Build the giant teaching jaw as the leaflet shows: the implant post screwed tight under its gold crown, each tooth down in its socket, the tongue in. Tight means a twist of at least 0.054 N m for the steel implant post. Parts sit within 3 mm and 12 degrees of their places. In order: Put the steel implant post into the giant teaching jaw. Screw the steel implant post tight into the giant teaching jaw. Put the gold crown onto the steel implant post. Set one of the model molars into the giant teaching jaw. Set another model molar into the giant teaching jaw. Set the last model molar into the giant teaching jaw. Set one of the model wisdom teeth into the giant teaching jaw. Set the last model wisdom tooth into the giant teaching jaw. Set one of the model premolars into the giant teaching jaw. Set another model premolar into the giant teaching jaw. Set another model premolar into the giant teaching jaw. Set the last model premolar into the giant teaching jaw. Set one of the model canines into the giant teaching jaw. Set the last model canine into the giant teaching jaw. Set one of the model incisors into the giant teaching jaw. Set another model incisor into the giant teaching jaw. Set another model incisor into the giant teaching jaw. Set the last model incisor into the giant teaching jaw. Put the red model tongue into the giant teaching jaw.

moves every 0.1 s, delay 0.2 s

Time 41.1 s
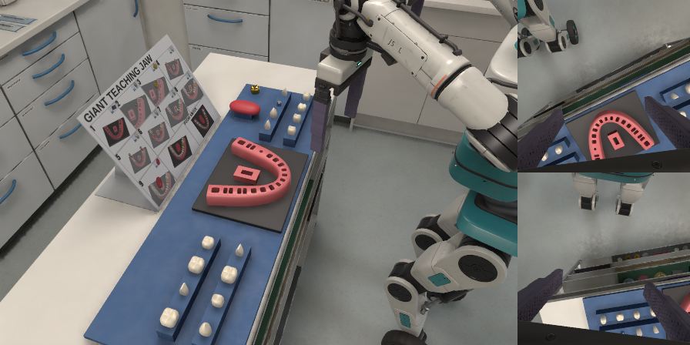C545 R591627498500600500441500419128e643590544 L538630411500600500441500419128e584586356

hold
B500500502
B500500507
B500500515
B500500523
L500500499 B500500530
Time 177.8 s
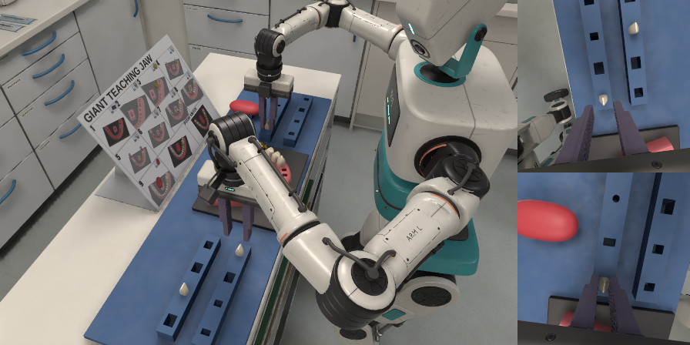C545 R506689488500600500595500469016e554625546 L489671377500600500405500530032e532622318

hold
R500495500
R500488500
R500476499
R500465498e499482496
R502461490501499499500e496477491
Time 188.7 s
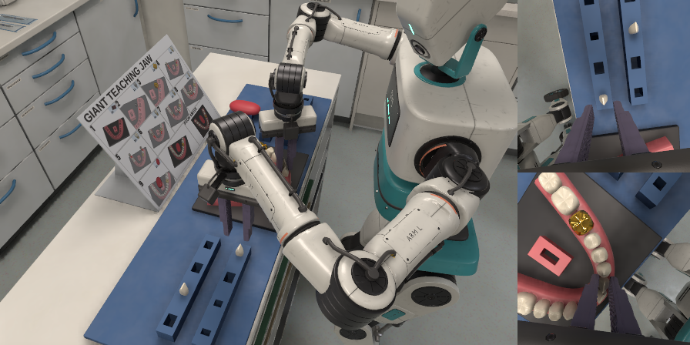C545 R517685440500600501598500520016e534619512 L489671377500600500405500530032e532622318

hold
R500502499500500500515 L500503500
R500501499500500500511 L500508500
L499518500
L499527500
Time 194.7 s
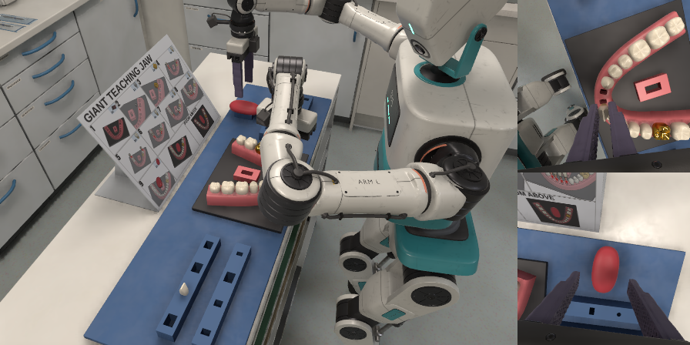C545 R488672514500600500531500595076e554621546 L515675431500600500411500547016e512616357

L500506499
L500513499
L500518500e499506499
L499518500
L500516500
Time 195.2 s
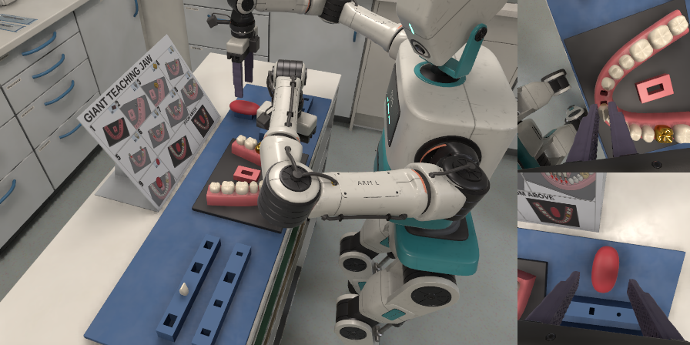C545 R488672514500600500531500595076e554621546 L515679431500600500411500547016e512618356

R500500500 L499512500
L500506500
hold
hold
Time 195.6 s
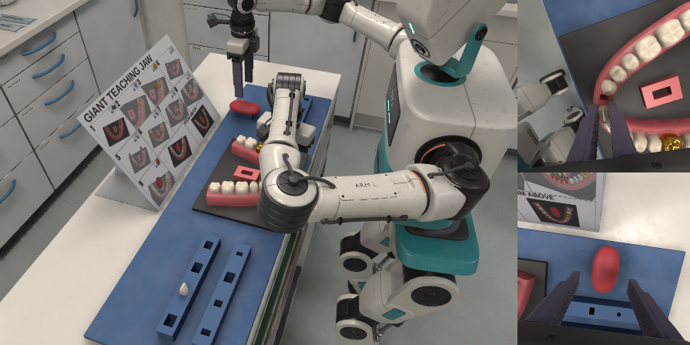C545 R488672514500600500531500595076e554621546 L515685431500600500412500547016e511620356

L500502500500501500515
L499501500500501500511
hold
hold
hold
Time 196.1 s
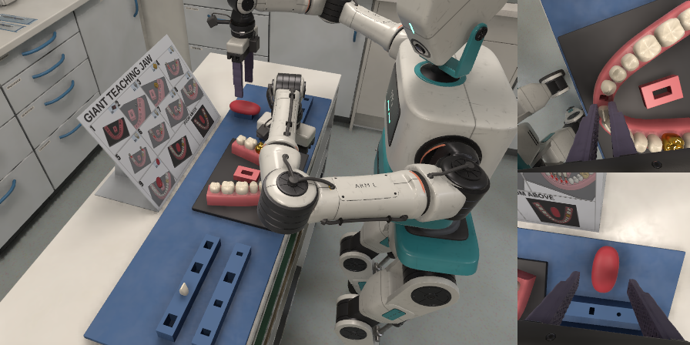C545 R488672514500600500531500595076e554621546 L515685431500600500412500547031e511621356

L501499500
L501494500
L500487500500500500505
L498478499
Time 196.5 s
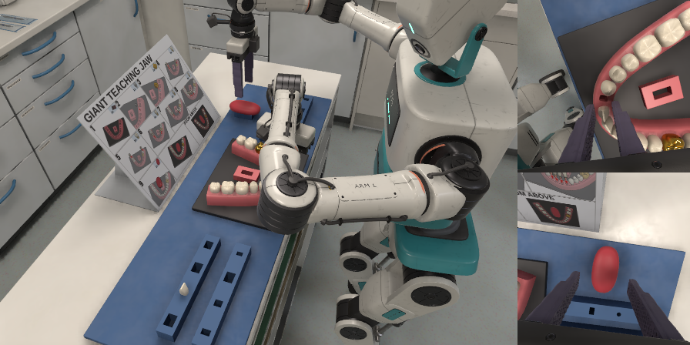C545 R488672514500600500531500595076e554621546 L515684431500600500412500547027e511620356

L496473495500499500500
L490480484
L481490471500498500500
L471497458500497499500e513502462
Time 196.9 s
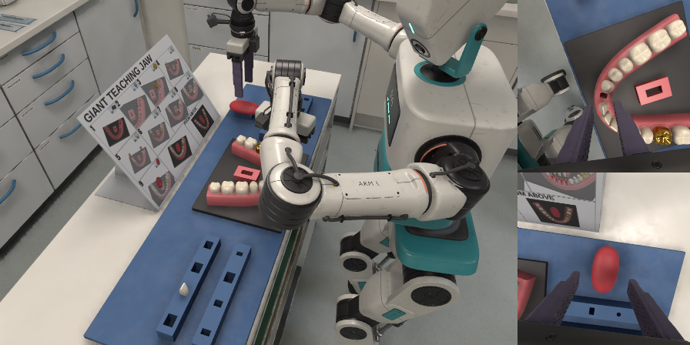C545 R488672514500600500531500595076e554621546 L513675428499600500411499547032e513616353

L465500450500497499500
L463501446500496500500
L463500445499496501500
L462500444499497501500
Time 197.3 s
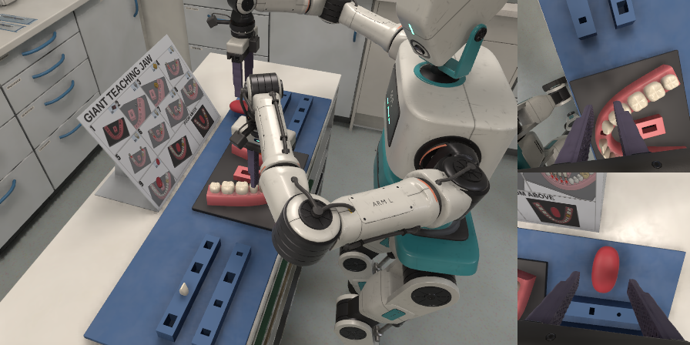C545 R488672514500600500531500595076e554621546 L498674407501600501409500542032e520619335

L462500444499497500500e517504475
L462500444499496500500e515502480
L462500445500496501500e512501485
L462501446499496501500
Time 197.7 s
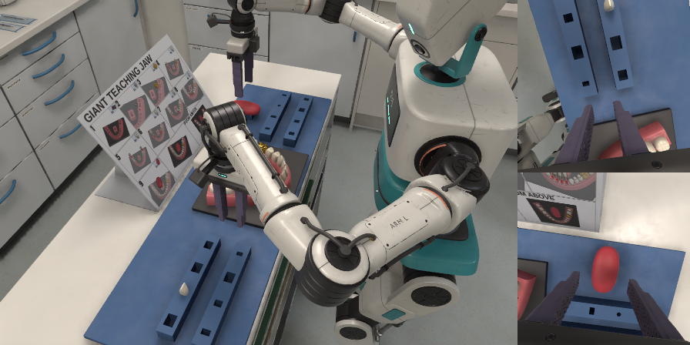C545 R488671514500600500531500595076e554621546 L482674382501600500407501537032e527621324

L463501447499497501500
L468507454499497501500
L475516464499497501500
L484526479
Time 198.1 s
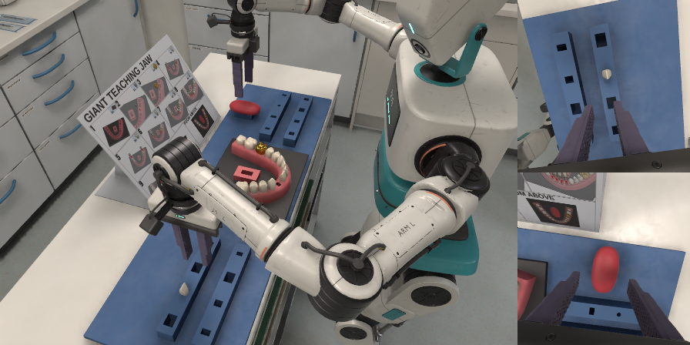C545 R488672514500600500531500595076e554621546 L466675359501600501405501532032e529623321

L492532492
L497526498
L499515500
L500506501
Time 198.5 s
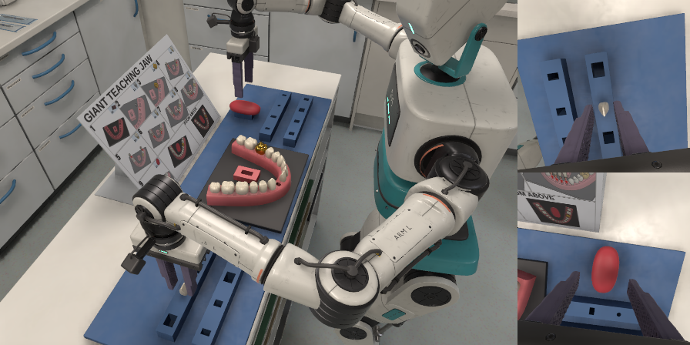C545 R488672514500600500531500595076e554621546 L462687353501600500405500531032e529627321

hold
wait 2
L500500500500500500468
hold
hold
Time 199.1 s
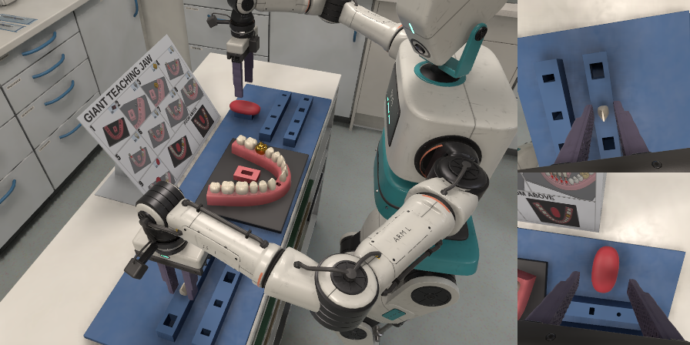C545 R488672514500600500531500595076e554621546 L462689353500600500405500531032e529628320

hold
hold
hold
hold
hold
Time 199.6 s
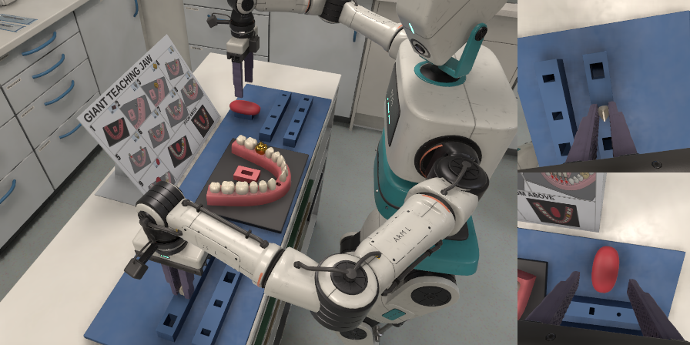C545 R488672514500600500531500595076e554621546 L462689353500600500405500531016e529628320

L500494500e499494501
L500486500
L500474501
L501464503
L507461510500502500500
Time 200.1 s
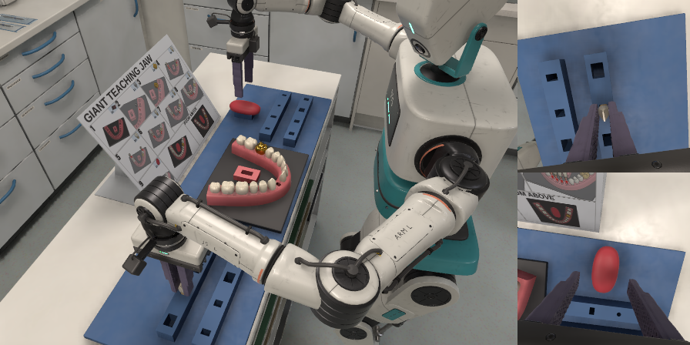C545 R488672514500600500531500595076e554620546 L462682353500600500405500531016e529625321

L514465521500504500500
L524477535500507499500
L532490546500509499500e499493503
L536498552500510499500e497494505
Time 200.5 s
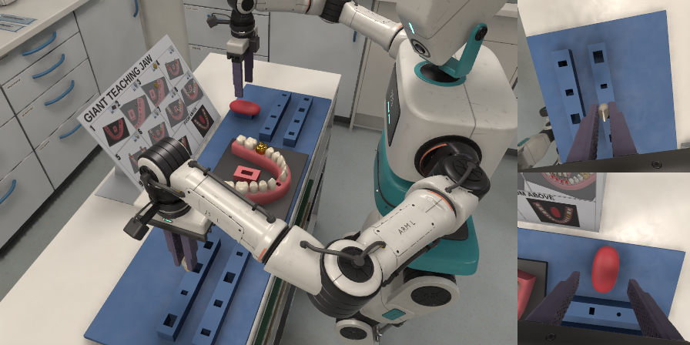C545 R488672514500600500531500595076e554620546 L468668362499600500407499537016e529620322

L537500555500511499500
L538501557501512499500
L538501557501511499500
L538501556501511499500e484492526
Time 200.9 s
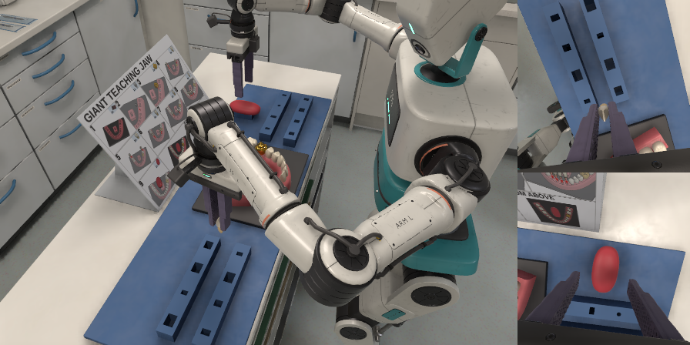C545 R488672514500600500531500595076e554621546 L484667386499600499414500552016e525618326

L538501557501511499500
L538500556501511499500
L537500554500511499500
L531502546501509499500
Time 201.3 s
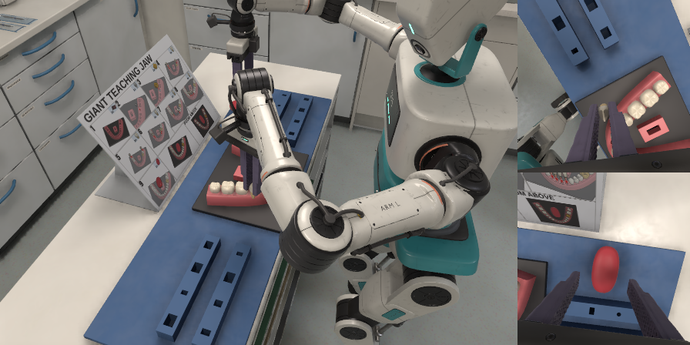C545 R488672514500600500531500595076e554621546 L501667411499600499424500565016e518615339

L524505536501507500500e491495529
L514512521501504500500
L506519509
L502518503
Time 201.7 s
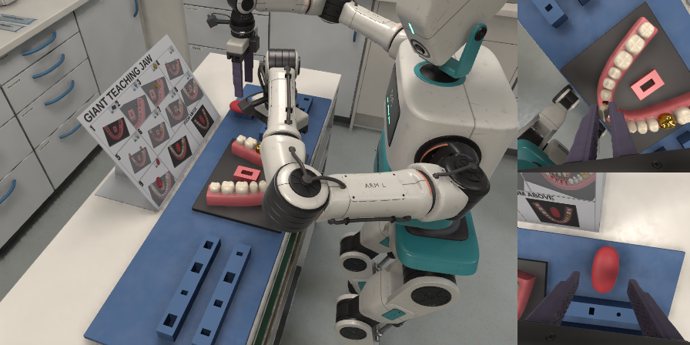C545 R488672514500600500531500595076e554621546 L512670426499600499432500573016e513614353

L500512501
L500506500
hold
hold
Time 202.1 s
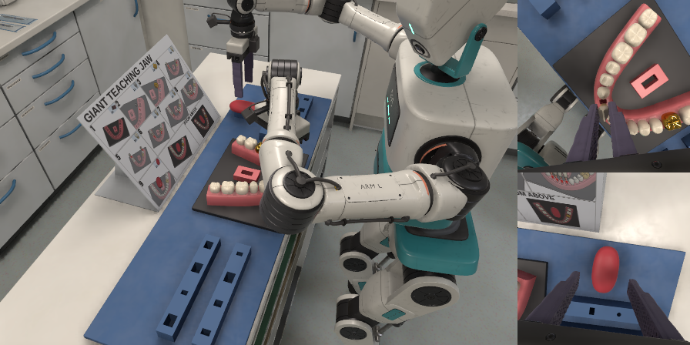C545 R488672514500600500531500595076e554621546 L512675427500600500432500573016e513617353

hold
L499506500
L499513500500501500500
L500518500
L500518500
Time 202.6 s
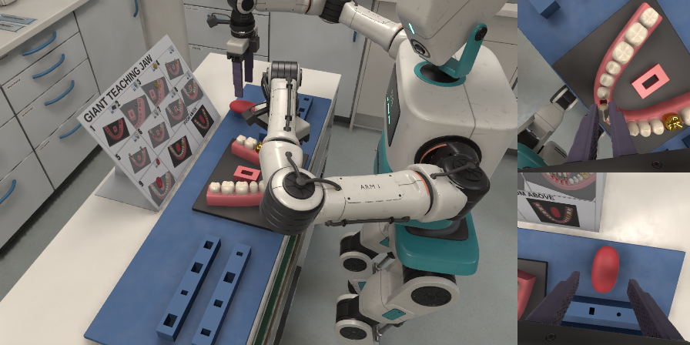C545 R488672514500600500531500595076e554621546 L512677427500600500432500573016e512618353

L500516500
L499512500
L499510500
hold
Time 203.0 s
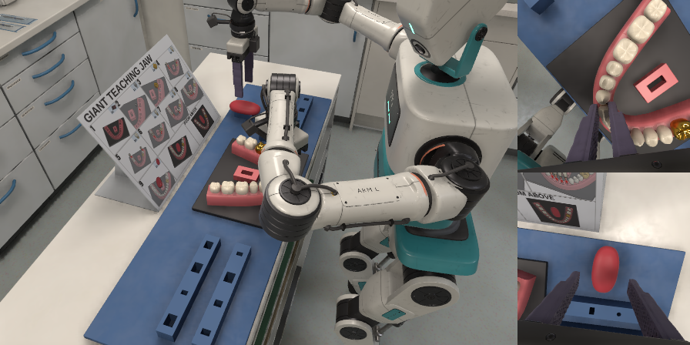C545 R488671514500600500531500595076e554621546 L512684427500600499433500574016e512622352

hold
R500504500 L499502500500499500515
R500510500 L499501500500499500511
R501521501
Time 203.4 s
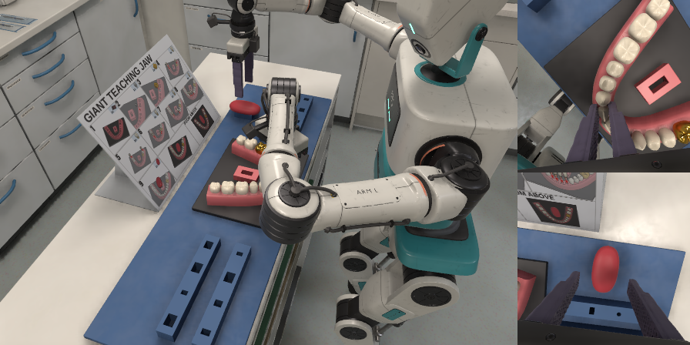C545 R488672514500600500531500595076e554621546 L512685427500600500432500574016e512622352

R501531501e504510505
R501536501 L499501500500500500500
R500534501 L500499500
R500525500 L500494500
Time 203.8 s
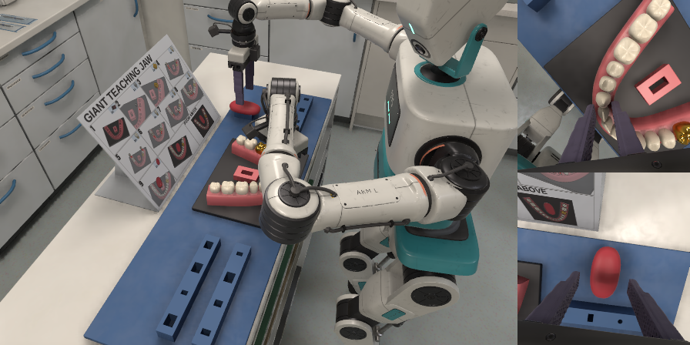C545 R488682514500600500531500595076e555625548 L512686427500600500432500573027e512623352

R500513500 L500488500500500500533e501491500
R500505500 L499476499e502485500
L498466496e504481497
L493460485e507482489
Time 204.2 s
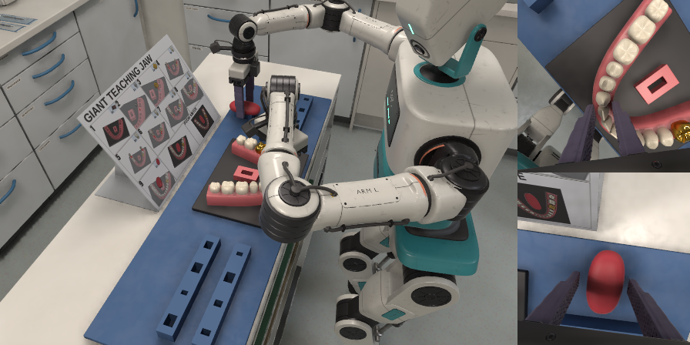C545 R488691514500600500531500595076e555629548 L512682427500600500432500573027e512619352

L487459473
L480465460
L475474450e520488463
L473486444e523493460
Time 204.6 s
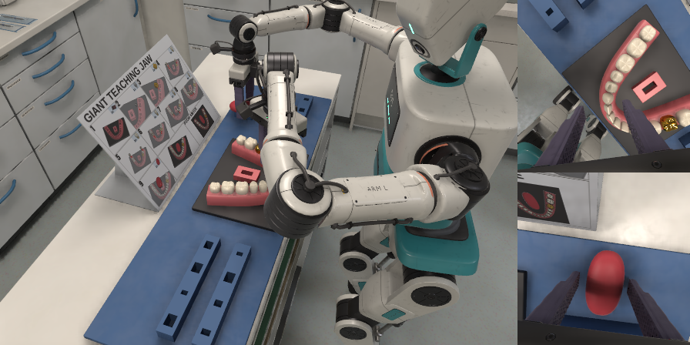C545 R488692514500600500531500595076e555629548 L508664418500600500432500573060e517613343

L472495443e521505463
L471500443e520508468
L471501444
L472500443
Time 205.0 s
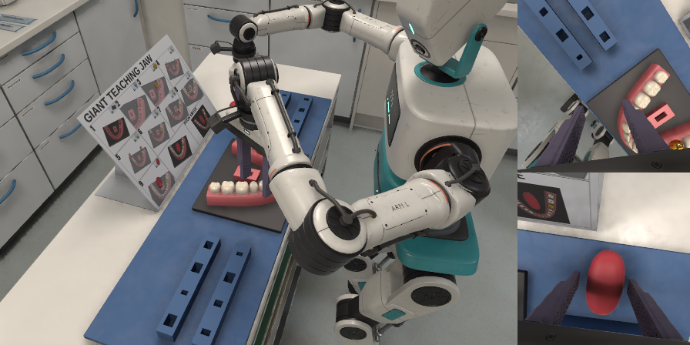C545 R488692514500600500531500595076e555629548 L495659394500600501432500573060e527613326

L473500445
L476501451
L480501460
L487500475
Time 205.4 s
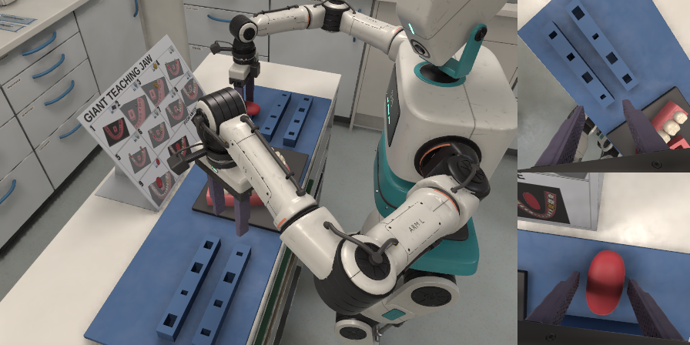C545 R488692514500600500531500595076e555629548 L484659369501600501432500573060e533617318

L493500488
L497500496
hold
hold
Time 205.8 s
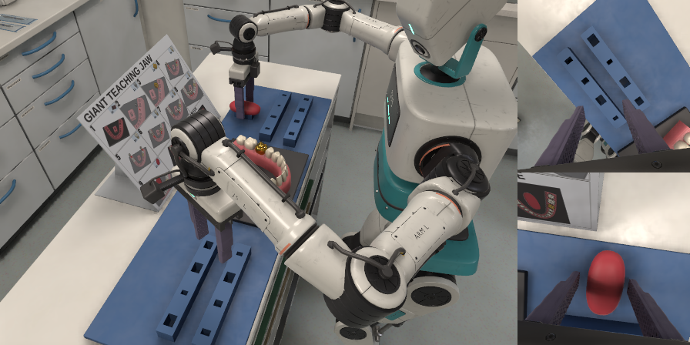C545 R488692514500600500531500595076e555629548 L479659360500600500432500573060e534618317

R500500500500500500460
R500500500500500500460
R500500500500500500460
R500500500500500500460
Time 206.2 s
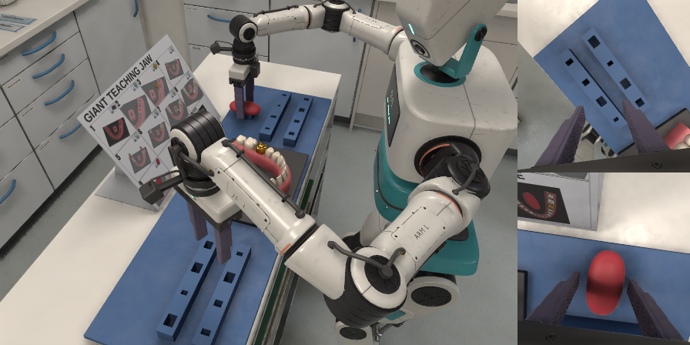C545 R488692514500600500531500595076e555629548 L479659360500600500432500573060e534618317

R500500499500500500490
R500500499500500500490
R500500499500500500490
hold
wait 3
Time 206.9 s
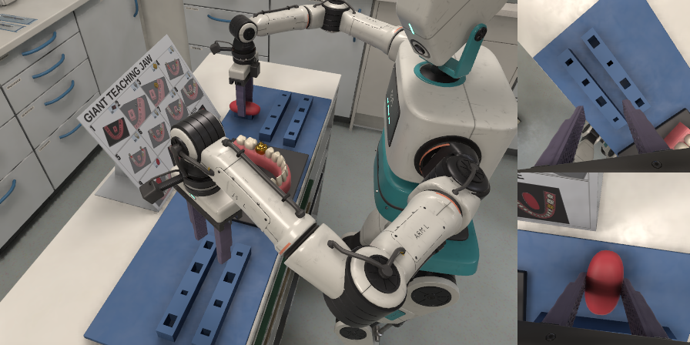C545 R488692514500600501531499595054e555629548 L479659360500600500432500573060e534618317

R500494499
R500486499
R500473498
R500462493
R501459480
R502464465500500500500e489481485
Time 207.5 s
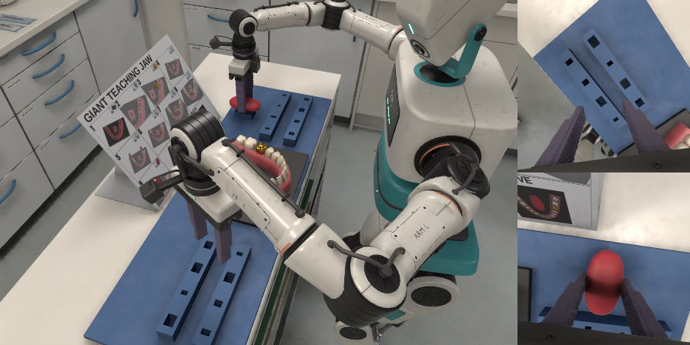C545 R488683513500600500531500595054e554625547 L479659360500600500432500573060e534618317

R503478449e483485478
R503491438e479491472
R503498433
R503499432
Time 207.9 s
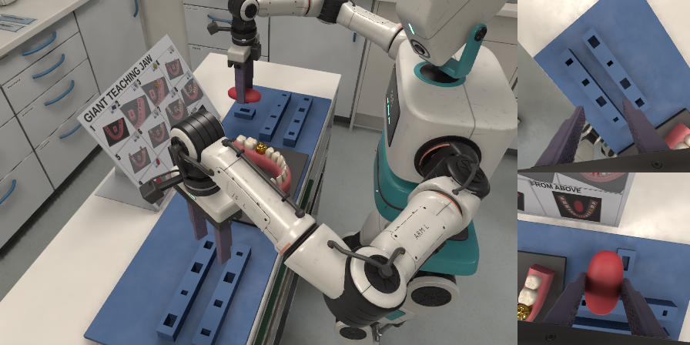C545 R489671495500600500531500595054e547618537 L479659360500600500432500573060e534618317

R504500432
R504500433e481494456
R503500435
R502500440
